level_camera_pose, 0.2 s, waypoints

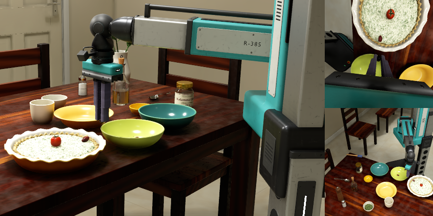R -166 440 1500, 0 100 0, -75 0 67, 15. Camera 1307, 1 26 97, 100 -3 0
R459610625500600500425500567015

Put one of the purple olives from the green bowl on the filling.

R447610620499600500425500567012
